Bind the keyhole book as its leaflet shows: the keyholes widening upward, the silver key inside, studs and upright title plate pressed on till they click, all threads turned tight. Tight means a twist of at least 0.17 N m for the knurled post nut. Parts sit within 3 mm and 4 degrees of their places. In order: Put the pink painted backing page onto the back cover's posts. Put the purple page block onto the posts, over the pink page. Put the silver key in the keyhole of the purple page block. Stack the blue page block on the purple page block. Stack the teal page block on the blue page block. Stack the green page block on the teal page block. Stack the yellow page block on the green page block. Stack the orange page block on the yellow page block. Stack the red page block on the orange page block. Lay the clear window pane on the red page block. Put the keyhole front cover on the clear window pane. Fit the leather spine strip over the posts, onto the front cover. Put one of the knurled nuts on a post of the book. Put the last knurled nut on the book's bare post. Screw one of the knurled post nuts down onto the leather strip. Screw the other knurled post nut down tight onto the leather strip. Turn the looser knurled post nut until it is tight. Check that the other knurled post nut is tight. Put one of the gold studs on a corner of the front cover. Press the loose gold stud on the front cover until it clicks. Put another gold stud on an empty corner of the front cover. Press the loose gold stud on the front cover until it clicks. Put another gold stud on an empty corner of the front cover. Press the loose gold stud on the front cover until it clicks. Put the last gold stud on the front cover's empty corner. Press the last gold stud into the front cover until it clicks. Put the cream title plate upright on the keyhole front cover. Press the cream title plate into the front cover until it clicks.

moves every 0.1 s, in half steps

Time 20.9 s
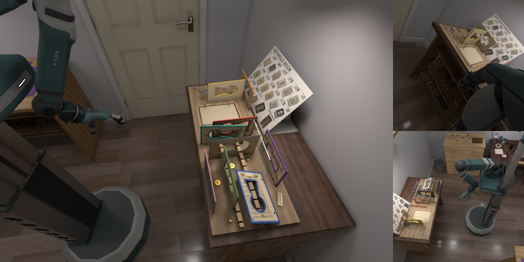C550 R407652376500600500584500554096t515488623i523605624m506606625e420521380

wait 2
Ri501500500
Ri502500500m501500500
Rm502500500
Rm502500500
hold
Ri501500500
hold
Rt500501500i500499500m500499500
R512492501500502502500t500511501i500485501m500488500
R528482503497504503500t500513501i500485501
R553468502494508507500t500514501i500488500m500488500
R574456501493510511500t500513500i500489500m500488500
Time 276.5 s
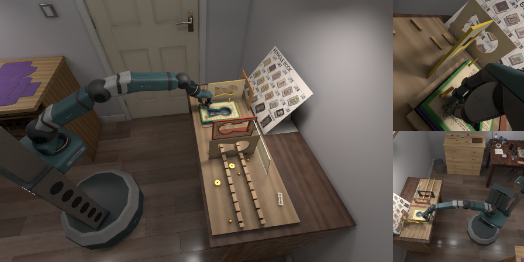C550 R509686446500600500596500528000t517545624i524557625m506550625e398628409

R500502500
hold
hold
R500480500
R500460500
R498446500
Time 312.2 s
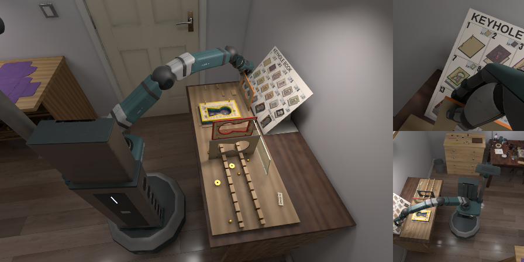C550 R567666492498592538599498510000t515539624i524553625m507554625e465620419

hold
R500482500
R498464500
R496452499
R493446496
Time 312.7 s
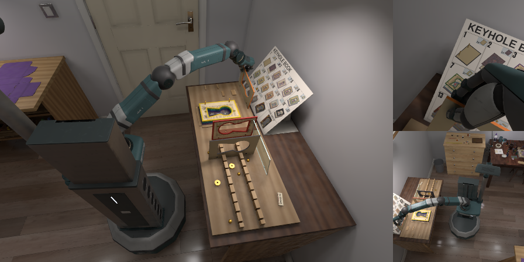C550 R566659492498592538599498510000t515539624i524553625m507554625e465620418

R486430490
R477412484
R472400479
R470396479
R466394478
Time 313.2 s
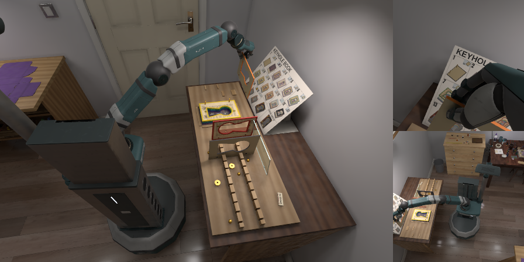C550 R560634488498592539599498510000t515539624i524553625m507554625e461613416

R461398474
R449408465
R438418457
R428424450
R426432448
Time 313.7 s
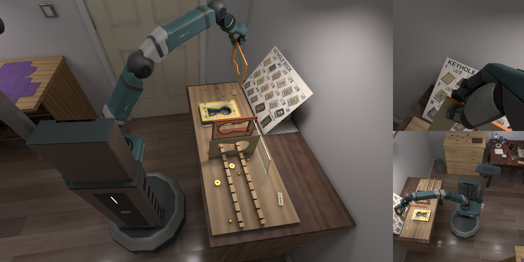C550 R544611477499592539599497510000t515539624i524553625m507554625e448598408

R426438448498500501500
R432440451
R445452462
R463466475
R481484485
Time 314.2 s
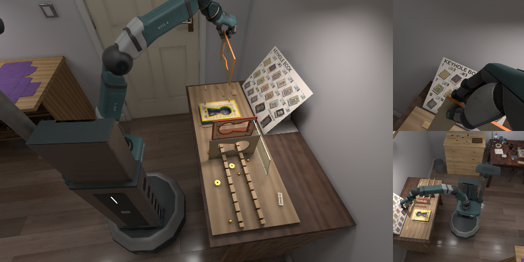C550 R530599467498592538599498510000t515539624i524553625m507554625e433588398

hold
hold
R502500500
Rt501516494i499495498m498491496
Rt501512496i499497499m498493497
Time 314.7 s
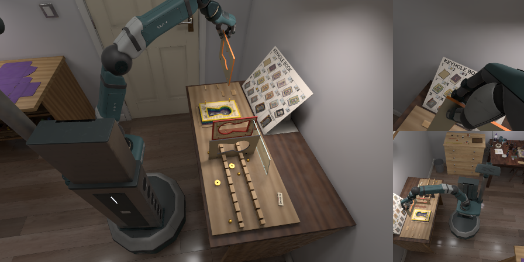C550 R529599467498593538599498510000t515539624i524554625m506554626e433587398

Rt501510497i499498499m499494497
Rt501508497m500495497
Rt500506498i500498500m500495498
Rt500505498i500498500m500496498
hold
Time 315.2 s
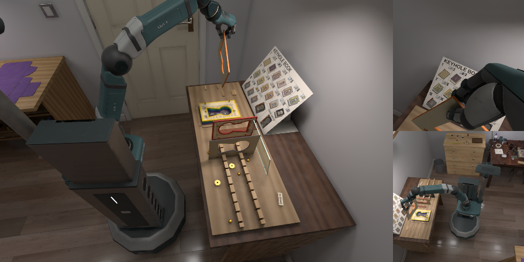C550 R529599467498593538599498510002t515538624i524555626m506554626e433587398

R500498500496496499500t500504499
R500498502490490498500
R501500502484484498500i500499499
R501498504480478497500m500497499
R501500504478474497500
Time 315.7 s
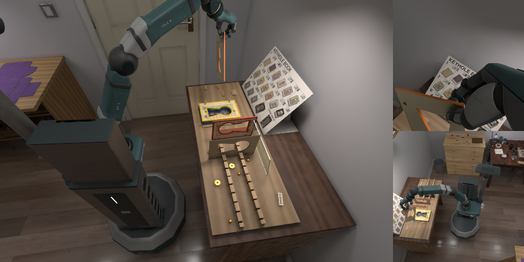C550 R529599467496597525597498524002t514537624i524555625m507553625e437590400

R499500504478474497500m500498499
R499498504479472495500
R499498506479472493500
R499500506481474493500
R499500504483476494500
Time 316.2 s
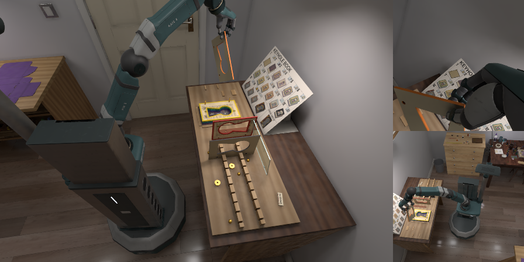C550 R529599467497600506588500547002t514537624i524555625m507554626e444595406

R498500501485476492500
R498500501486474490500
R497498503486474490500
R497500503486476490500
R500502502490480491500
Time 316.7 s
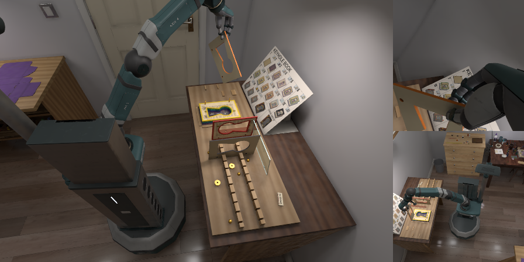C550 R529599467506600493575500566002t514537624i524555625m507554626e446597408

R498498500491486494500
R498498501497492497500
hold
hold
R500500498500500500500
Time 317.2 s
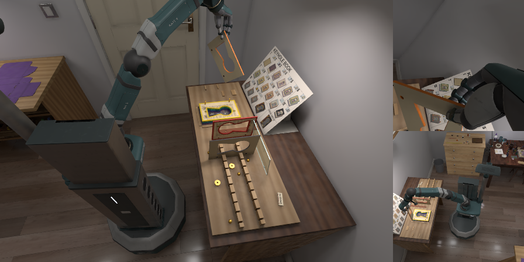C550 R529599467509599491572500569002t514537624i524555625m507554626e445597408

Rt501506498m499496498
R500500500t502512496i499495499m499494497
Rt503518493i498492497m499491495
Rt502519493i498491497m499490495
hold
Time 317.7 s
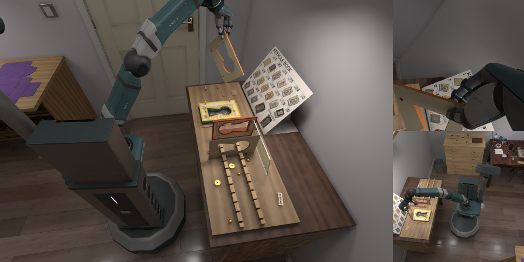C550 R529599467509599491572500569000t515539624i524554625m506553625e446597408

hold
R499506512503498495500
R498516526509496488500
R493526539513494480500
R492532550518492476500
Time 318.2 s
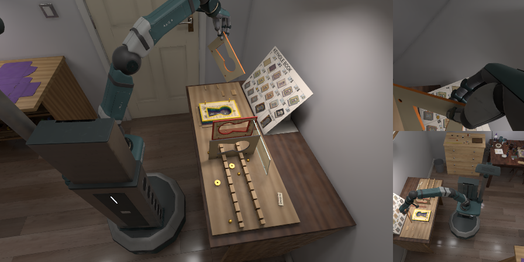C550 R529603474519598498569488571000t515539624i524554625m506553625e438591405

R490538559521492474500
R487540563523490473500
R487542565523490473500
R485542564523490473500
R482542566525490473500
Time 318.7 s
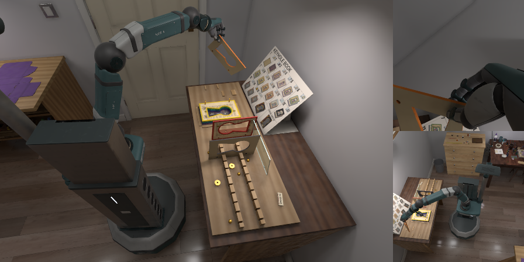C550 R527614491541589519556458572000t515539624i524554625m506554626e427586400

R480542565524490475500
R480542565526490475500
R480544565526490475500
R478544565526490475500
R476542566526490477500
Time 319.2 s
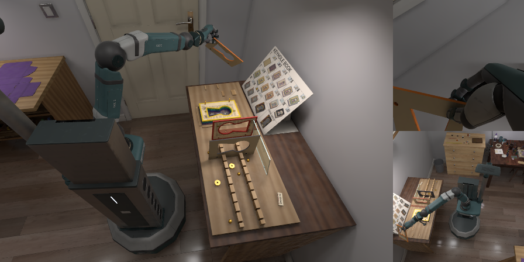C550 R523625509556571543538432563000t515539624i524554625m506554626e426586403

R474544566526490477500
R472544565526490477500
R472544567528490478500
R472544567528490478500
R470544567528490478500
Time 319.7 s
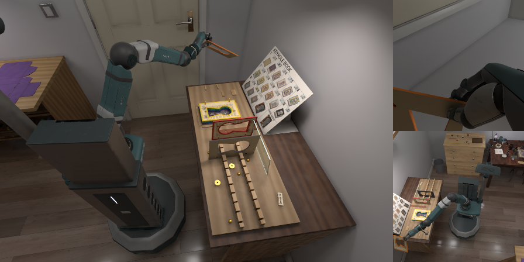C550 R516636527563546562518413546000t515539624i524554625m506554626e432593415

R468544566530490478500
R466544564529490480500
R470540559526490484500
R475532545522492487500
R480522532515494489500
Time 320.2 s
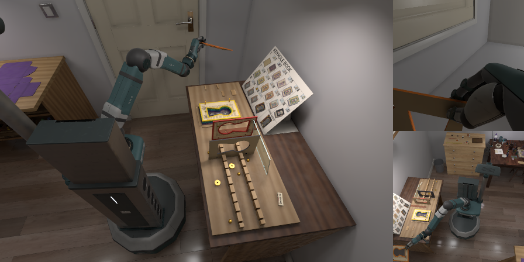C550 R509645542562521575501404526000t515539624i524554625m506554626e439608432

R488510518
hold
R498500500502500499500
hold
hold
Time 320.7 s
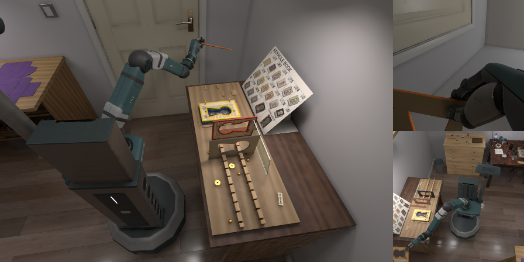C550 R508646543562518576499403524000t515540624i524554625m506554626e440611435

Ri497491496m499489494
B496500500
B488500500
B479500500
B470500500
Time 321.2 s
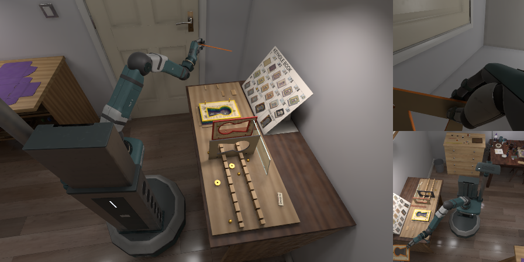C550 R508646537562518576499403524000t514540624i523555625m507554626e440611430

B462500500
B454500500
B448500500
B442500500
R500498500 B437500500
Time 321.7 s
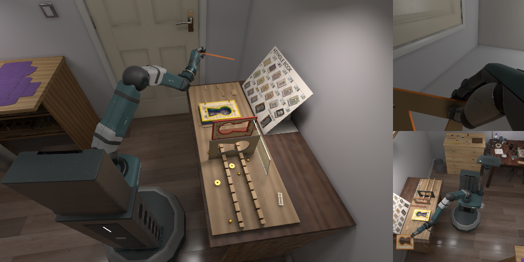C550 R509646510562518576499403524000t514540624i523555625m507554626e441611405

B433500500
B430500500
B429500500
B428500500
B429500500
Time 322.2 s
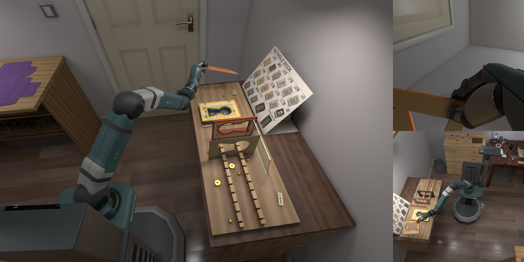C550 R510645473562518576499403524000t514540624i523555625m507554626e442611368

B431500500
B434500500
B438500500
B443500500
B449500500
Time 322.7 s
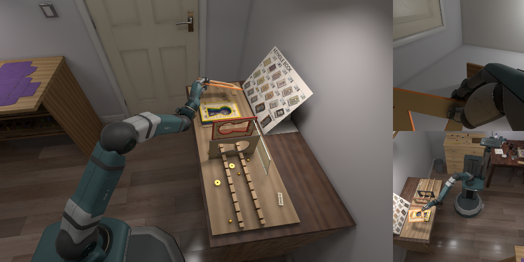C550 R511645439562518576499403524000t514540624i523555625m507554626e443611333

B456500500
B463500500
B471500500
B480500500
B489500500
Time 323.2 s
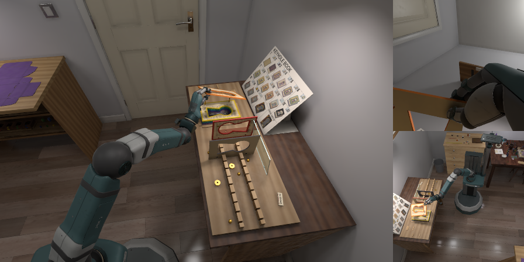C550 R512645423562518576499403524000t514540624i523555625m507554626e444611315

hold
hold
hold
hold
R503516505501498504500
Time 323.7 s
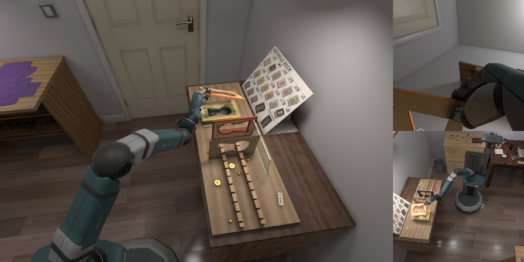C550 R512646423562518576499403524000t514540624i523555625m507554626e444611314

R508534510500496510500
R510546511500496510500t502516493m499488493
R508546508502496509500
R503548505
R501550502
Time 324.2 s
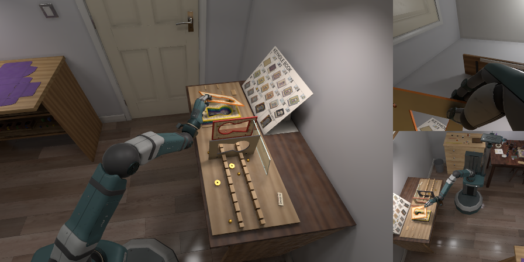C550 R514658425558522578506403524000t515539623i523554625m508553625e446617318

R500550500500500500500
R500550500
R500550500
R500550500
R500548500
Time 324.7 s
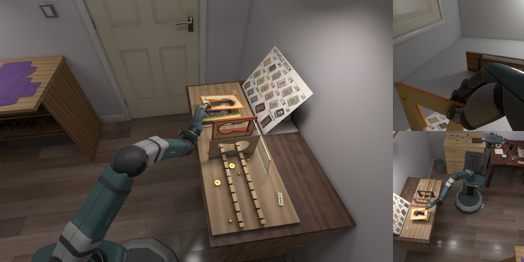C550 R514672426558522578506403524000t515538624i523554625m508552625e449625322

R500540500
R500524500
Rt502519493i499493497m498491495
hold
hold
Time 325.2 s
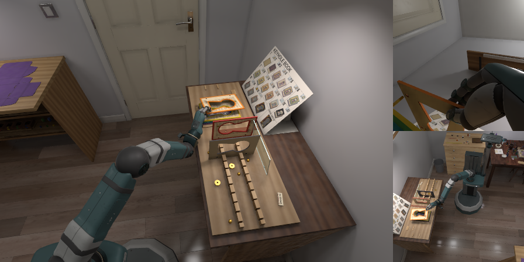C550 R514676426559522578506403523000t515538624i524553624m507552624e450629324

R492500498
R486500497500498502500
R490502498
R498506500
R500512500
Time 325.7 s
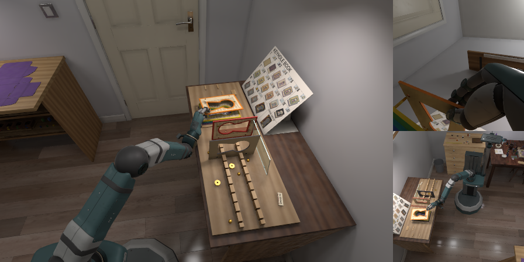C550 R512677425558523578506403524000t515538624i524553624m507552624e450628324

R500514500
R500516500
R500516500i499494498m499492497
R500516500
R500514500
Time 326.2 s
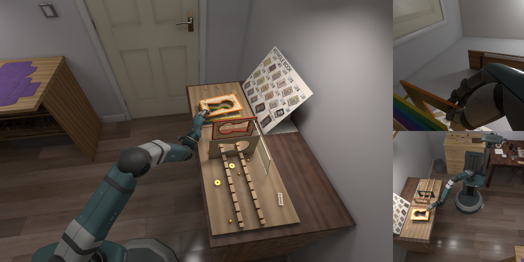C550 R512681425558523578506403523000t515537624i524553625m507552625e450631325

R500510500
hold
hold
hold
R490500500
R482500500498498500500
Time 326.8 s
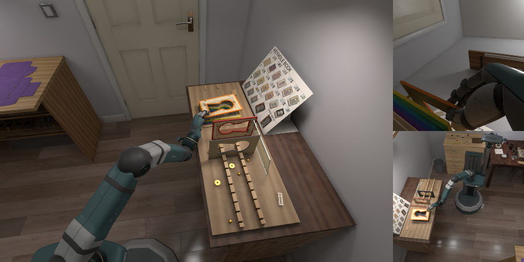C550 R511682425558523579506403524000t515537624i524553625m507552625e450632325

R484500500
R490500500
R492500500500498502500
hold
hold
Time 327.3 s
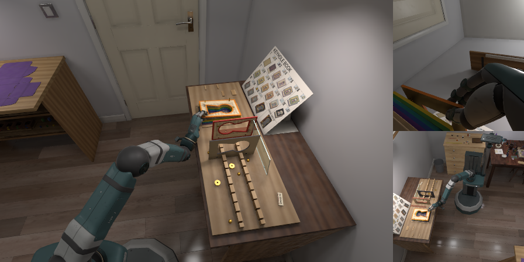C550 R509682425557523579506403524000t515538624i524553625m507552625e449631325

R500498500
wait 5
R498498500
hold
hold
hold
Rt501510497i499497499m499496499
Rt500499500i500499500m500499500
Rt500498500i500502500m500502500
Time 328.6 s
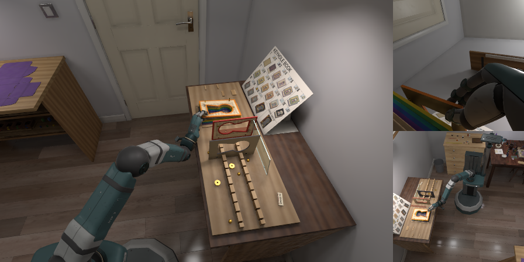C550 R509682425557523579506403524003t515535625i525554625m507552625e449631325

Rt500497500i500504500m500504500
R498500500t500494500i501510500m500512500
Rt500493499i500508500m500510500
R500498500500500498500t500494499m500506500
R500500500
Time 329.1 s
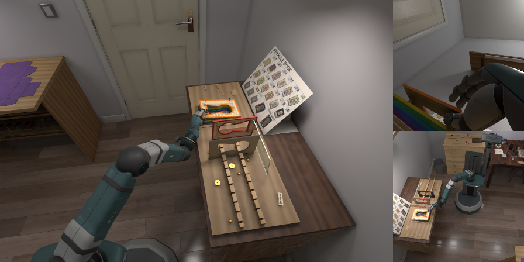C550 R509681425557523579506403524019t515530624i525563625m507563625e449631325

R500502500497500503500t500496500i499500500
R501502502492500508500
R503502503485500513500t500495501
R505502505479500518500
R505502505476500521500
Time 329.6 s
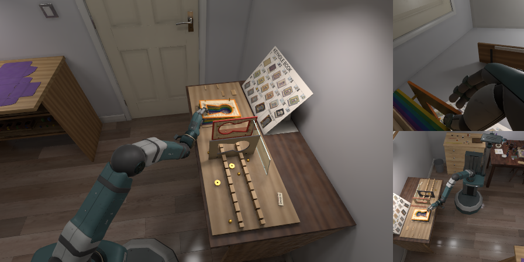C550 R509682426553538576515408536019t515529624i524563625m507563625e448625323

R505500505476500521500t500496501
R505500505475500521500
R504500507475500521500t500497501
R504500507476500523500
R506498508476500523500
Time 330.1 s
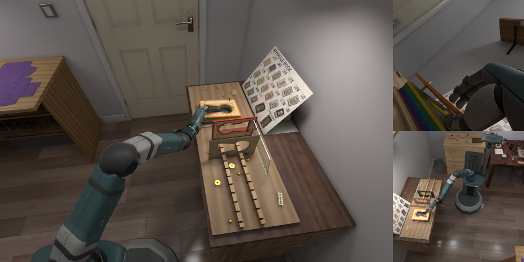C550 R510683427543564564532423555019t515529624i524563625m507563625e445617318

R506500508475500521500
R506500508477500519500t500496501
R502502500482500516500t500502500i500499500m500498499
R496504491487500511500t501511497i499496499m499494498
R488502481492500506500t502518495i499493498m499490496
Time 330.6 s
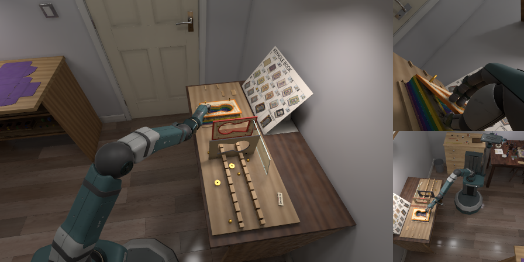C550 R510683426534578553542437566020t516531624i523563625m507568626e444613316

R484498474t501518495i499492498m499486495
R481498469t501514496i499492498m499484494
R481500469t499510497i499493498
R486496474t499507498i499495498m499489496
R493496486t498504499i500501500m500495499
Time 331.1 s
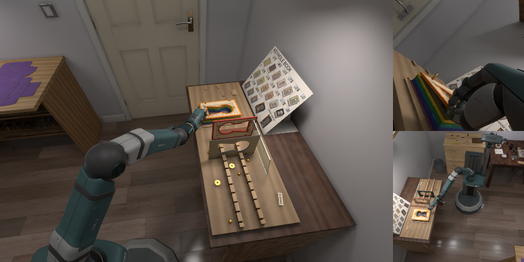C550 R506683419533578552542438566000t516541621i522555623m506555622e441607312

Rt499497501i501503501
Rt499489503i501508502m501508503
Ri501506502
R500488500t500492501i500505501m500506501
R499466504t500496501
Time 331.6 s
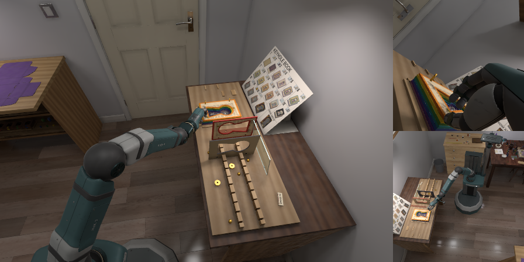C550 R506681420533579552543438566019t515530624i524564625m506564625e441607311

R483456512498496500500i500501500
R452464528495490497500
R427478540493484494500
R408484548492482492500
R400486548492480492500
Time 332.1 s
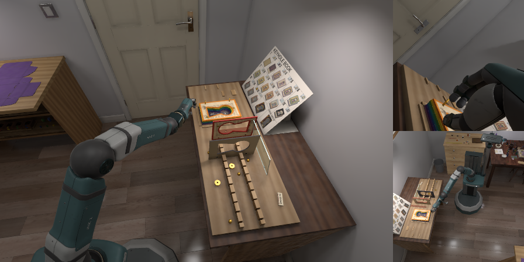C550 R489674428531580552531440574021t515529625i524564625m506565625e435603311

R395488545491478494500
R393490542492478492500
R390490540492478492500
R389490535494478492500
R390488531494478492500
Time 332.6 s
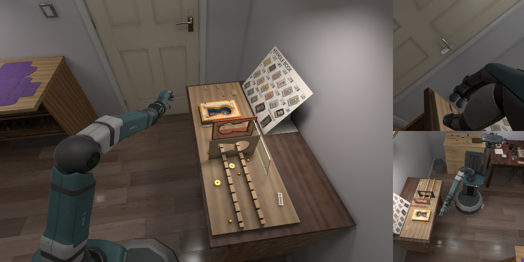C550 R461671438527582551511445582021t515529625i524564625m506565625e425602313

R386488528494478492500
R385490524494478492500
R386490520494478492500
R385488518494478490500
R384488513494478490500
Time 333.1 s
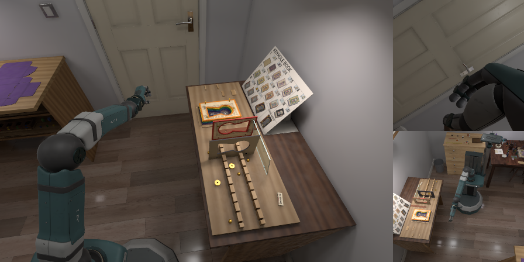C550 R431668444524582551489450586021t515529625i524564625m506565625e416600314

R385490510494478490500
R384490505494478490500
R382490503496478491500
R383488499496478491500
R384488495496476489500
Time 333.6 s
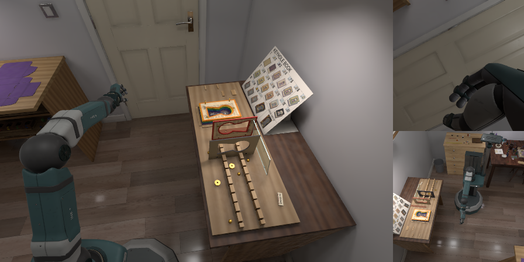C550 R401665444521583552467456583021t515529625i524564625m506565625e407599313

R383488491496476489500
R384490487496478491500
R387490483496478491500
R388490479496478489500
R387488475498476489500
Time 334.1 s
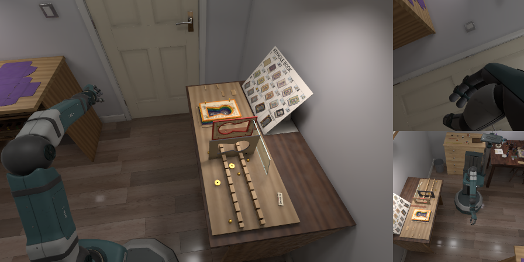C550 R372662440518582554446463575021t515529625i524564625m506565625e398598311

R386490471498476489500
R387490467498476491500
R389490463498478491500
R390488462498476489500
R391488458498476489500
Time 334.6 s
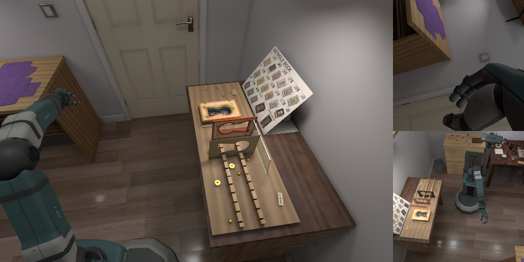C550 R343659431514581556428470562021t515529625i524564625m506565625e390598308

R394490454498476489500
R397490451500476490500
R398490447500476490500
R398490443500476490500
R399490439500476490500
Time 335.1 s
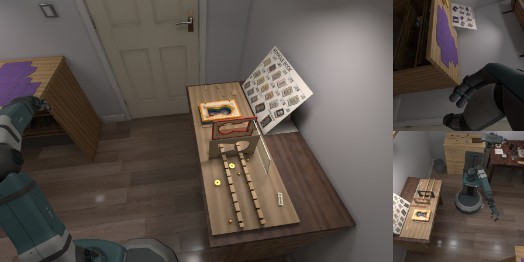C550 R316657417510580559413478544021t515529625i524564625m506565625e382597304

R402488436502476490500
R407488433502476490500
R408490429502476490500
R408490427502476490500
R411490423502476490500
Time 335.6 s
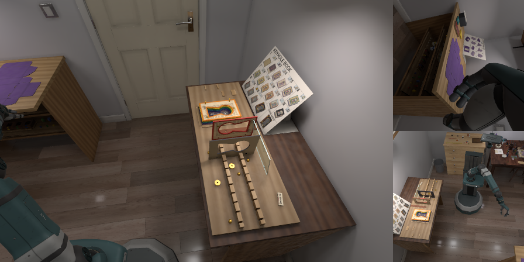C550 R292654399504578563404486523021t515529625i524564625m506565625e376597298

R414490420502476490500
R419490419502476490500
R421490417502476490500
R425490416504476491500
R438492426504478493500
